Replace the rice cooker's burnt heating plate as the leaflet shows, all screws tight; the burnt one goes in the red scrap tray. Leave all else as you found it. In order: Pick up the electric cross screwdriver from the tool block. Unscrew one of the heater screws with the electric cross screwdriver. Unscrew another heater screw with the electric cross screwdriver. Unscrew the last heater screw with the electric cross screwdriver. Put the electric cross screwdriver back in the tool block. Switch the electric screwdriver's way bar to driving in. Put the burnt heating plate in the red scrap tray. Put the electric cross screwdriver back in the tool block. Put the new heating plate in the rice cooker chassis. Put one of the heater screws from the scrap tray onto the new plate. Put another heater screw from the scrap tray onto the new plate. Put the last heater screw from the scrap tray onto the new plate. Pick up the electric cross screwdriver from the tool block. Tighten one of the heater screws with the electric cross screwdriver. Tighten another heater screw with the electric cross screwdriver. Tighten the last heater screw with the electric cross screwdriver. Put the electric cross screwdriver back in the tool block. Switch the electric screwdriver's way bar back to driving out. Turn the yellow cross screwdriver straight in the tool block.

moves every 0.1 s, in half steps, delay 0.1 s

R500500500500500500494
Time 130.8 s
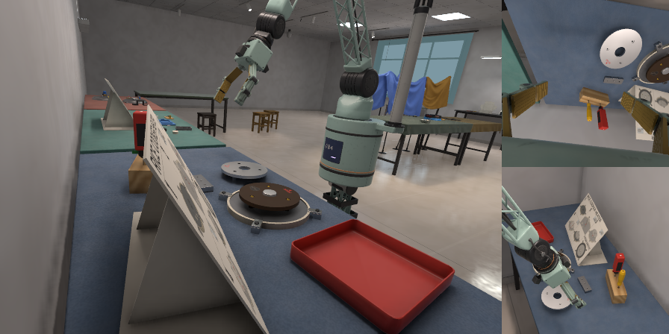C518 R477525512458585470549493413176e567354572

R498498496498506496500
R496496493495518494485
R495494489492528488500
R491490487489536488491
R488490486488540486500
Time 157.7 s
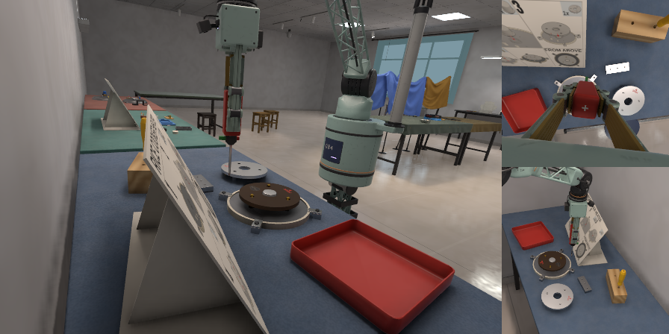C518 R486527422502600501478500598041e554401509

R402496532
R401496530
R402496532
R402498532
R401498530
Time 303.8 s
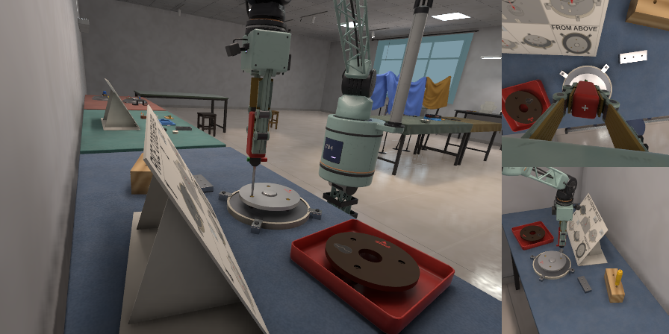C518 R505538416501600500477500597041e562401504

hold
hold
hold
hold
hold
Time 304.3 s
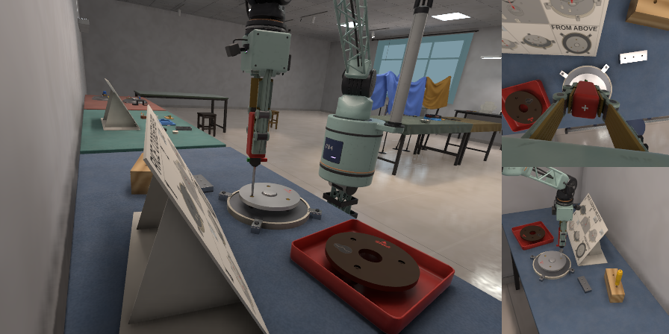C518 R505539416501600500477500597041e562401504

hold
hold
R501510502
hold
hold
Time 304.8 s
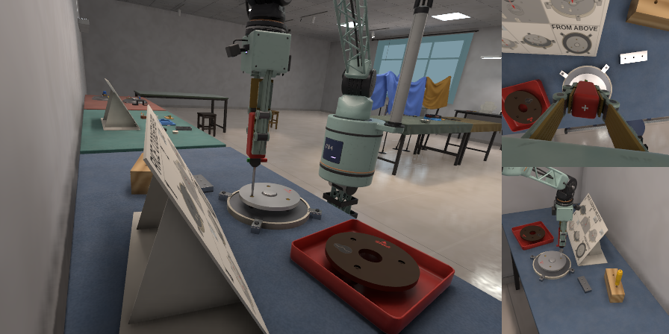C518 R505539416501600500476500597041e562401504

hold
R500512500500504500500
hold
hold
hold
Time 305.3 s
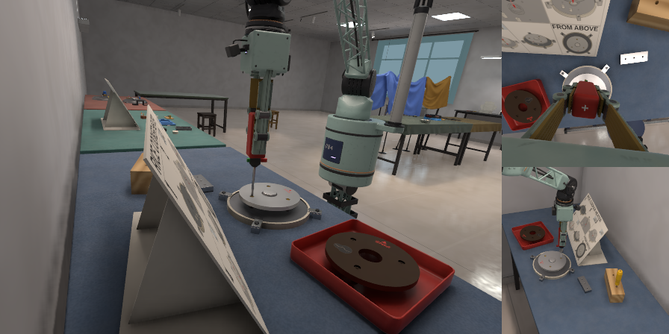C518 R505539416501600500475501597041e562401504

hold
hold
hold
R502496499500498500500
R500478500500494500500
R496450502
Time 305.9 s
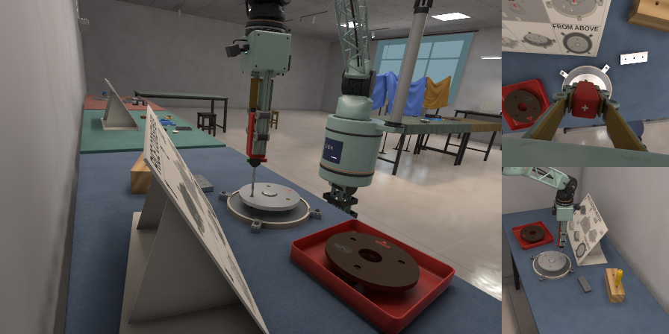C518 R505539415501600500474500597041e562401504

R487432505
R456450516
R424476523
R405492530499502498500
R402496532500504500500
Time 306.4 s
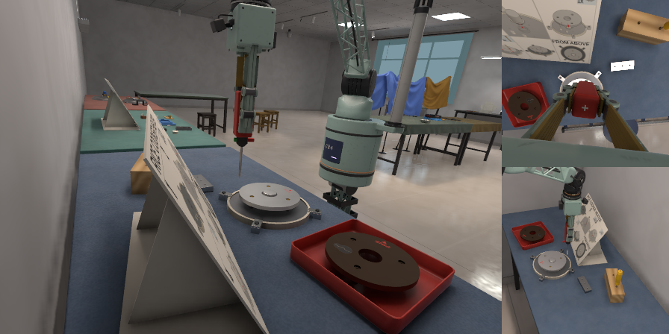C518 R493527419501600500473500596041e559398508

R402496532499504503500
R402496532
R402496532499502503500
R401496530
R402498532499502503500
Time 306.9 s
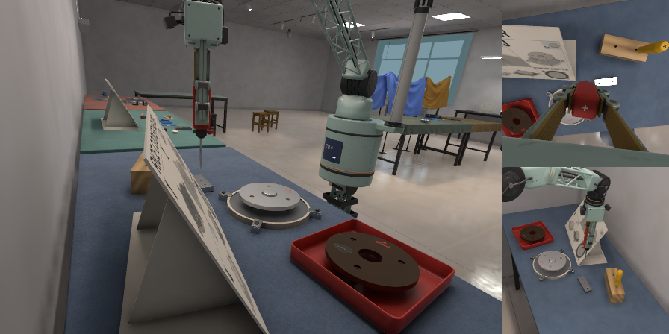C518 R469526427502600500476501597041e543408512

R404498531
R406500528500502504500
R411502523
R414506517
R420508514
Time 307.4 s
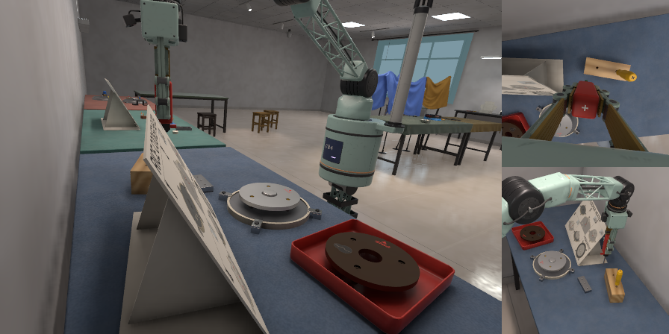C518 R440526436501600500477501597041e527424515

R436510510
R456506507
R477502503
R493500499
hold
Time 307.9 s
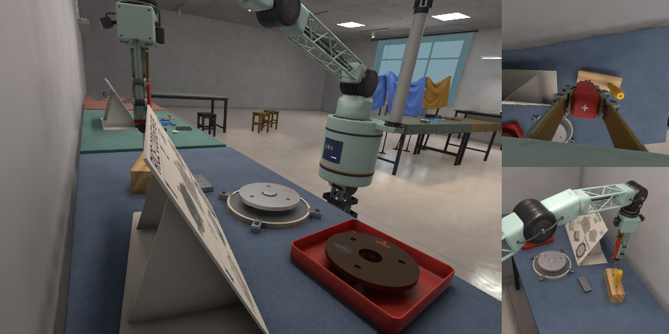C518 R427528438501600499477501597041e517443515

hold
hold
hold
hold
R499506516
R499512530
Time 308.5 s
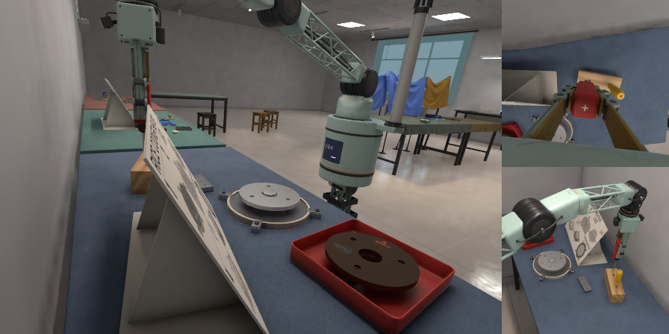C518 R427528438500600500477500597041e517442515

R499516525
R501522511
R499532503
R500538500
R500548500
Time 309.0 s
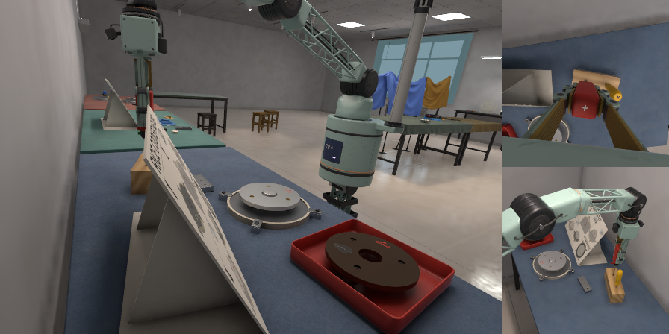C518 R427534443500600500477500597041e517437518

R500556500
R500548500
R500530500
R500510500
hold
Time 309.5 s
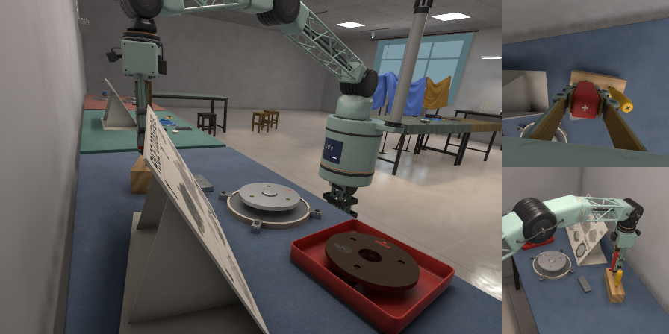C518 R427547443500600500477500597041e516441517

R501496502
hold
R502500499500500500523
R500500500
hold
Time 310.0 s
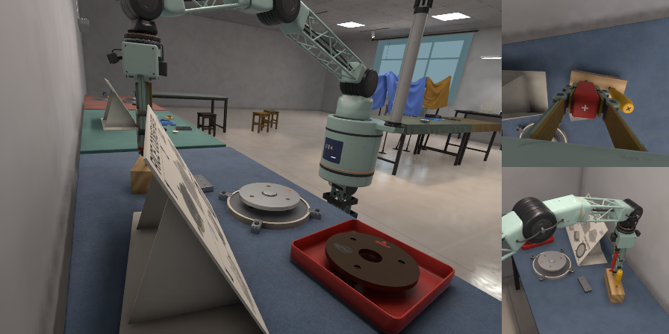C518 R427547443500600499477501597041e516440517

hold
hold
hold
hold
hold
R522504504
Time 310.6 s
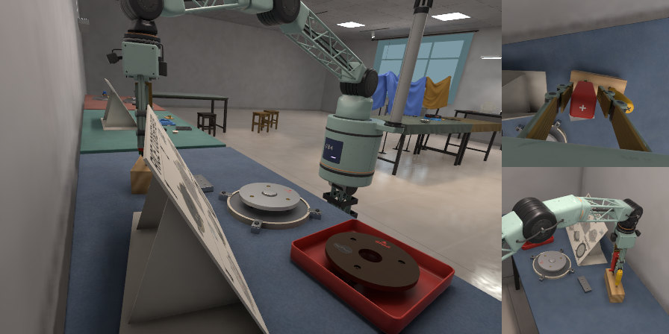C518 R427547443500600500477500597064e516440517

R545506509500500500493
R555506510
R548510511502500499472
R533514508502500499500
R515514503502500499468
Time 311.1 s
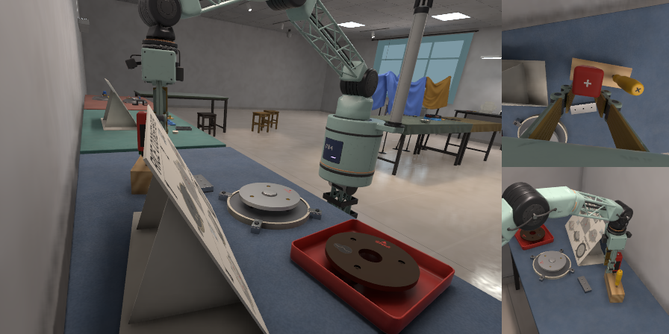C518 R438550445500600500477500597041e522427518

R508516503
R504516500499500498484
R504512500
R503508501
hold
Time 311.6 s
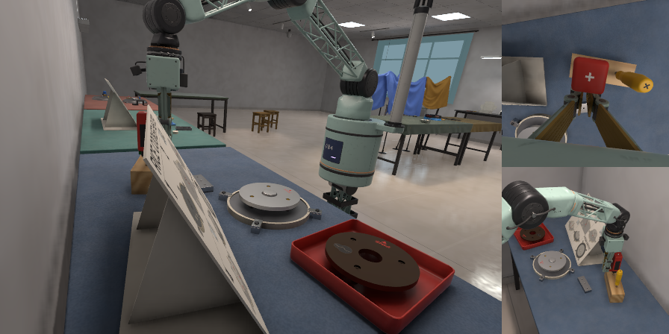C518 R440554445500600500477500597008e523426518

hold
R501498502500500500492
hold
R500500500
hold
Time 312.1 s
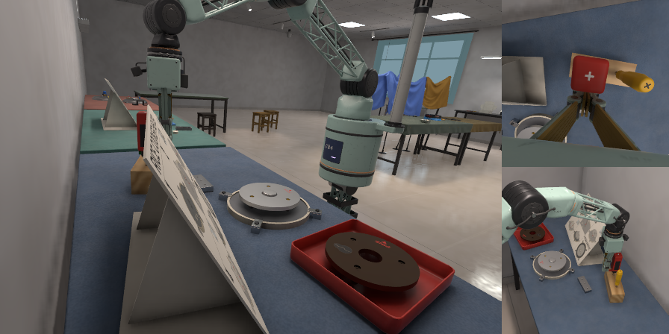C518 R440554446500600500477500597000e523426518

R497502499
R493502499
R487504497
R487504497
R489504497
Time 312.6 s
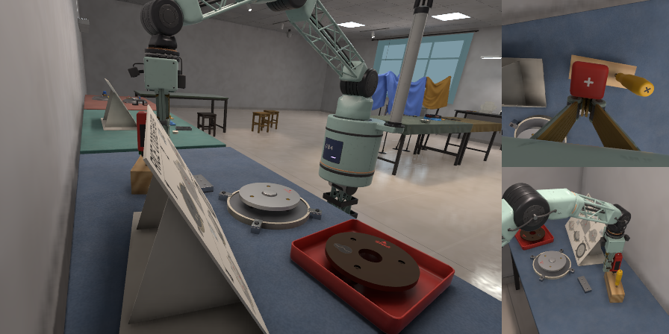C518 R438555445500600500477500597000e522428518

R489504497
R489504497
hold
hold
hold
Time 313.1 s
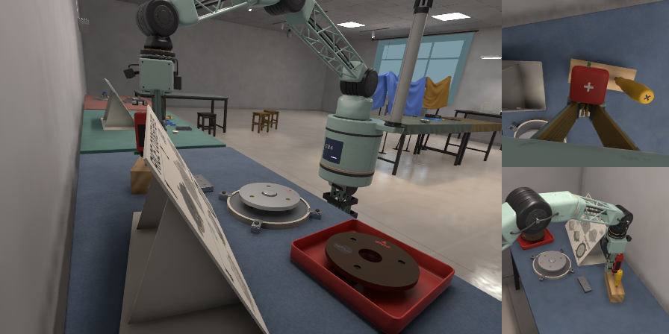C518 R436556445500600500477500597000e521432517

R500500500
hold
hold
R521482505
R539464510500498500522
R544454511497492504500
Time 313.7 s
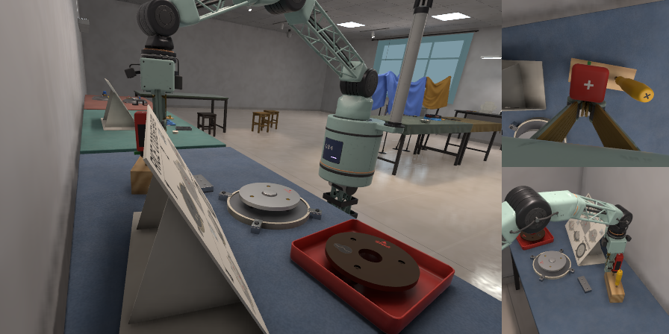C518 R438555445500600500477500597000e522429518

R538462508495486507540
R536464509495484507535
R535458507493482508540
R533462508494480510531
R536460509496480509540
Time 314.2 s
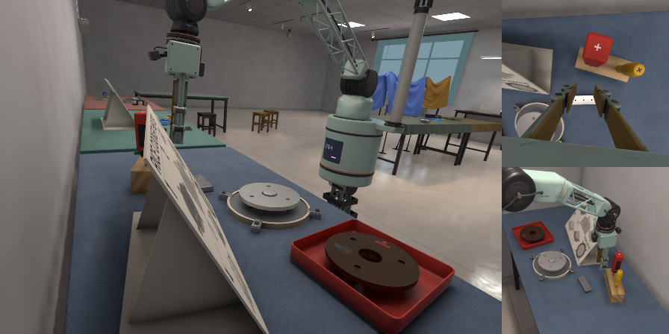C518 R448544447494600495467503594047e533407523

R535462507496482509526
R533462508496482509536
R533460508494480510500
R533462508496480509540
R533464508496482509500
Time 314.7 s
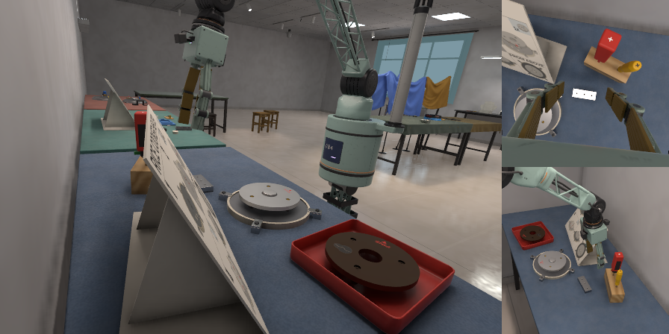C518 R458533449484598485447504585117e545388531

R532464506496482509535
R533462508496482509500
R530464507496484509524
R525474505497488508500
R515482503500490504500
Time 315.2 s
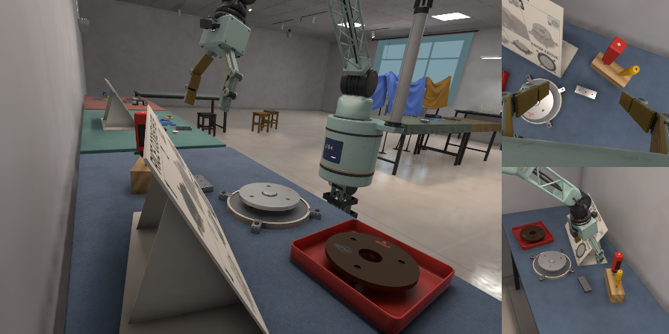C518 R467523452477595477433501574176e556375538

R507492501
hold
R500500500
R498500501500500500500
hold
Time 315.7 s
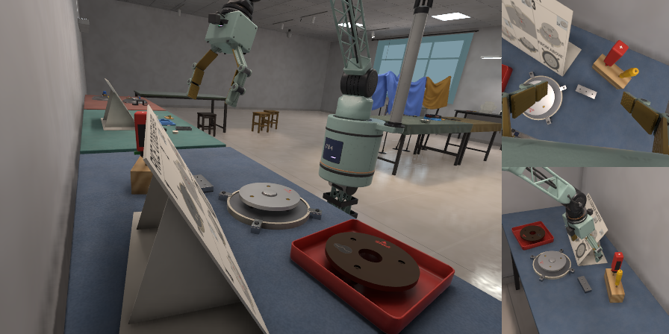C518 R469520452476594476430500571176e559372540

R500500500
R498502501500502500487
R490506507500506500500
R480510514501510497466
R472516523501514497500
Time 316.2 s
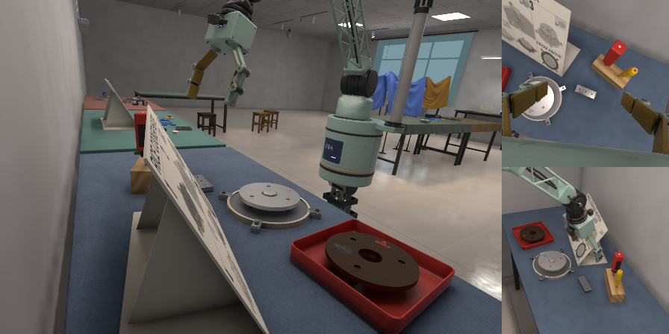C518 R469521453475594476431500572176e558373540

R465520529502516499460
R464520530502518499468
R462522531502520499460
R461522533502520499500
R463520533502518499467
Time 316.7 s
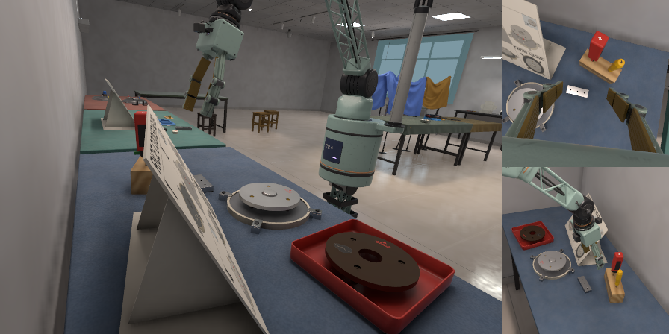C518 R459526460474595482444501583109e552377540

R463520533502518499500
R462522531503520501465
R461524529503518501500
R462524522503516501482
R457526513501512502500
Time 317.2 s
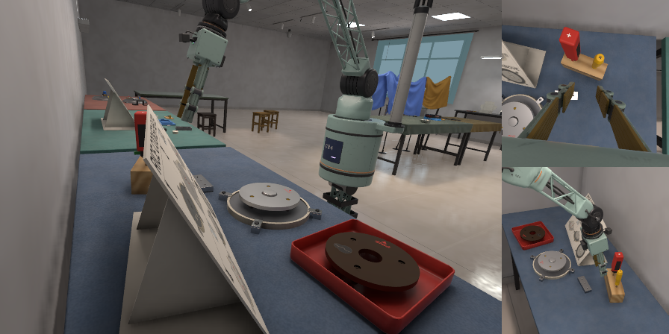C518 R450532468473596487458501591059e545382540

R453532501501508502500
R459532494
R470524490
R485510492499500503500
R496504497499500503497
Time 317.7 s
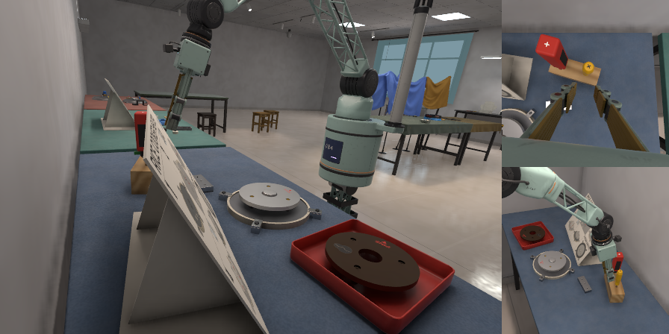C518 R438540470473596490465500594048e536391538

hold
hold
hold
hold
hold
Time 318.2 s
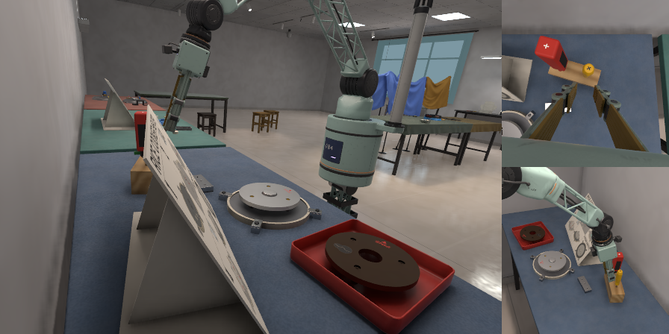C518 R437540469472596490465500594045e536391537

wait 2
R483510493500500496500
R464520487503500492500
R453530483503500489500
R455528482504500491500
R459522485502500495500
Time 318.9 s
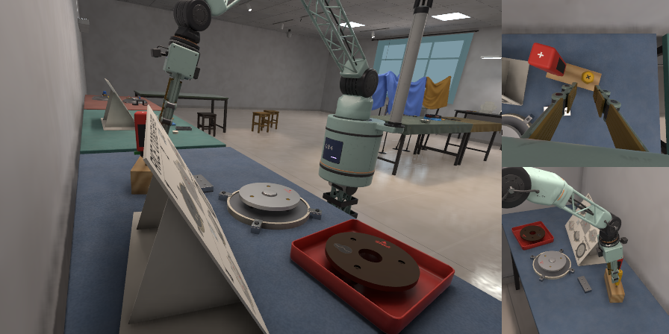C518 R432543467476597491465500594045e530400535

R467520488500500496500
R482508496
hold
hold
R502500499499500503475
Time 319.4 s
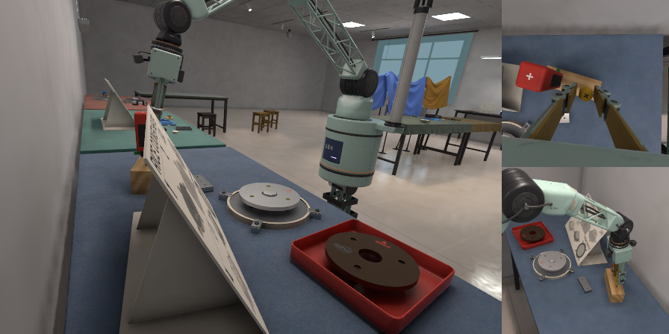C518 R424548464482598493465500594045e523410532

hold
R500498500500500500500
hold
hold
hold
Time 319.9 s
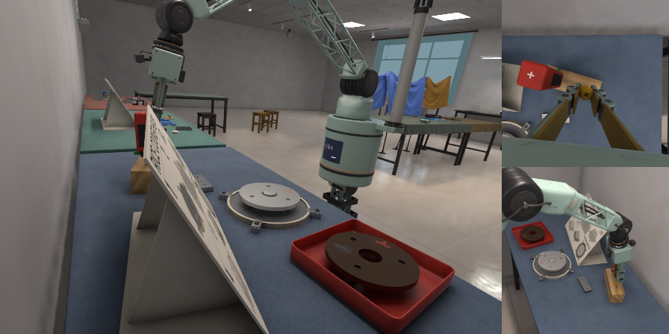C518 R424548464482598493465500594026e524409532

hold
hold
R500500500500508500500
R500500500500516500500
R499500498502522499500
R499500498502528499500
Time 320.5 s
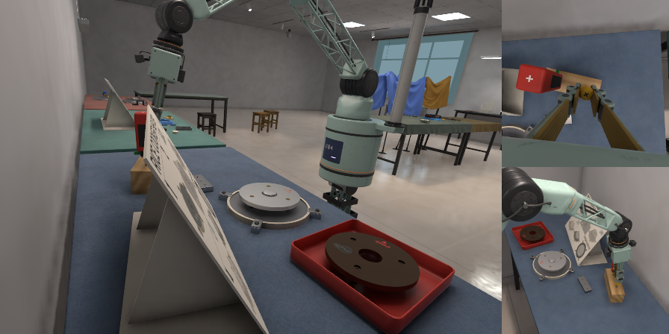C518 R424548464481598494473500596025e524409532

R500500500500530500500
R501500502500530500500
R501500502500530500500
R500502500501530502500
R500502500501528502500
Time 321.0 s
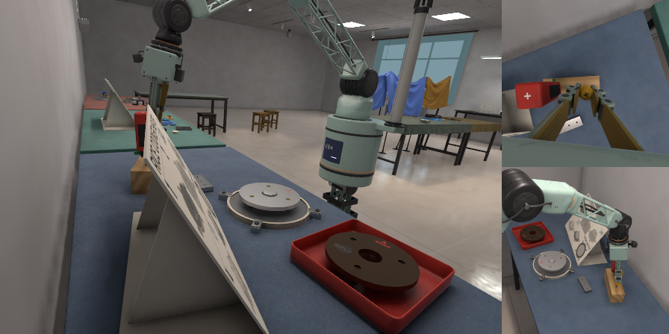C518 R424548464481598500502501600025e524412529

R501500502503526501500
R501500502503520501500
R501500502503514501512
hold
hold
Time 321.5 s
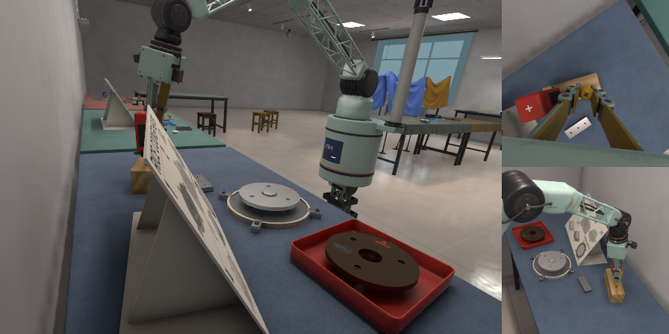C518 R424548464481598504522501598025e524414527

hold
hold
hold
hold
hold
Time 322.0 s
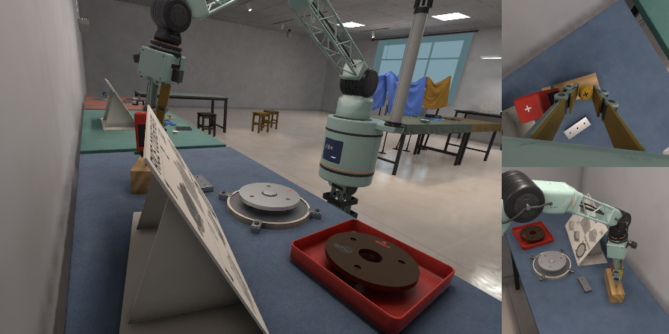C518 R424548464481598505522500598038e524414527

R500472500
R500442500
R501414502
R504408503500498500500
R525424514499486503500
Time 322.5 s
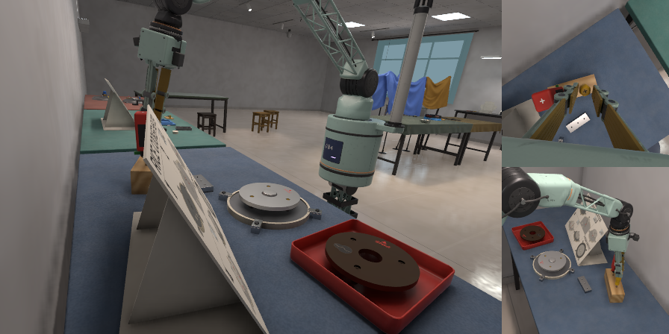C518 R424534464480598504521500598038e527409529

R548448527499472503500
R560470534500466504500
R560482534500466504500
R560484534500466504500
R558486535501466506508
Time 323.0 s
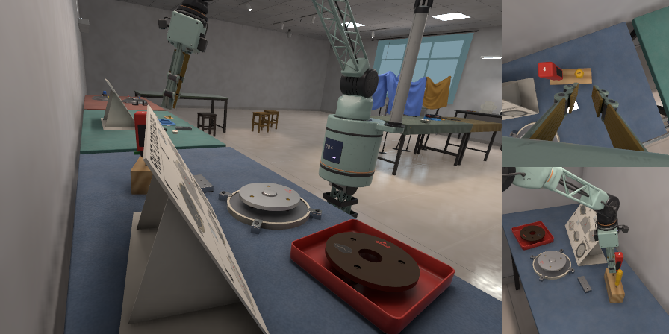C518 R438523472474597497494502600038e540387538

R555488533502468504500
R548490527501472502533
R533494521502478499500
R526496516502484499537
R522498511501484497500
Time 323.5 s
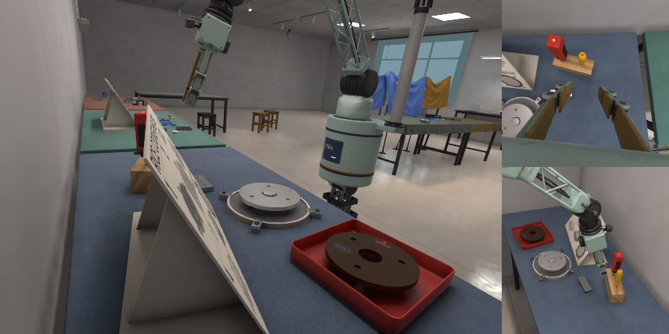C518 R451520479470595489467500594074e551373548

R524498512499484498539
R522496513500484500500
R525498514500484500537
R522500513500484500500
R522496513498484501537
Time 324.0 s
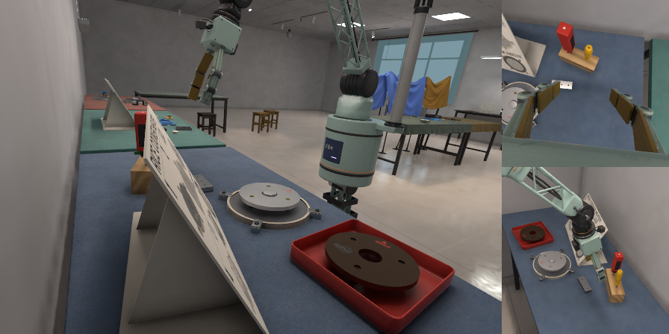C518 R458520483471595484453500588135e555368553

R524498512498484501500
R522500513500484500521
R516498510500488500500
R511498508500492500500
R506498504
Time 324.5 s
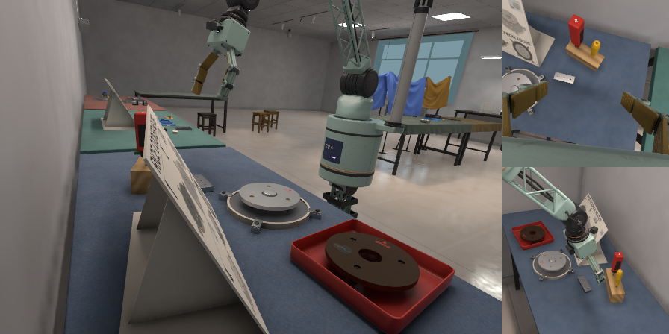C518 R463519486472594480441500581176e558363557

hold
hold
hold
hold
hold
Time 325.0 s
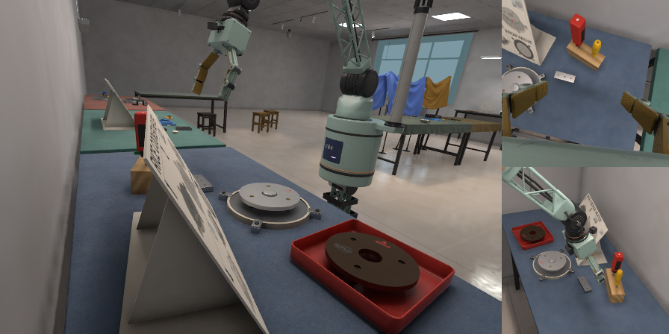C518 R464519486472594480440500580176e559363558

hold
hold
hold
hold
hold
